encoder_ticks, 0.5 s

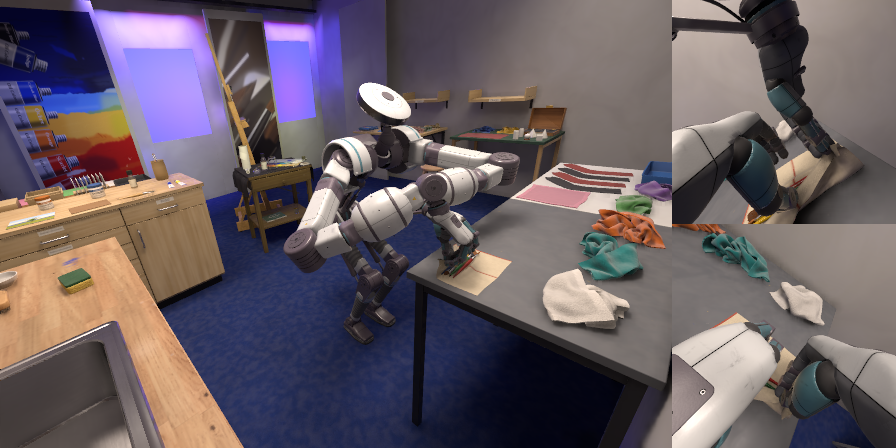R joints 85 56 -36 122 65 -98 42, 653 -254 866, -25 1 -97, 96 14 -24, 0, tips 18 56 150, 30 63 154, 4 65 155. L joints 120 11 -96 122 19 -108 102, 651 -179 864, 47 0 -88, -88 0 -47, 50, tips 21 -23 153, 30 -93 154, 6 -93 154. Torso joints 280. Base. Camera 1107 -1068 1407, -72 57 -41, 65 76 -8
3019,2681,1633,3440,2788,933,2527,0,18,56,150,30,63,154,4,65,155,3418,2169,955,3431,2265,820,3213,50,21,-23,153,30,-93,154,6,-93,154,280,0,0,2048

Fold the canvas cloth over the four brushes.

3034,2660,1622,3401,2796,917,2512,0,26,83,137,29,42,144,7,53,148,3431,2183,967,3428,2279,835,3201,50,21,-22,154,30,-93,154,6,-93,154,280,0,0,2048
